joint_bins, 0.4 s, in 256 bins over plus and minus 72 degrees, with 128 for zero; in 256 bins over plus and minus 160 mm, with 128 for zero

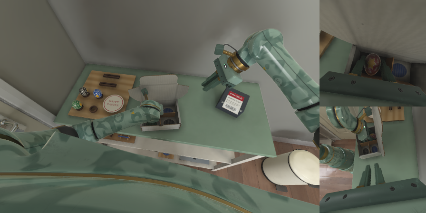R joints 55 25 -53 83 116 -106 -30, 469 -70 229, -16 50 -85, 95 32 1, 12. L joints 18 22 -55 96 24 -95 104, 417 152 27, 48 18 -86, 33 -94 0, 42. Torso joints 484. Base. Head 15 60. Camera 91 17 665, 48 13 -87, 26 -97 0

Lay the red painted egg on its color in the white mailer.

128 128 128 128 128 128 128 28 128 128 128 128 128 128 128 115 128 128 128 128 128 128
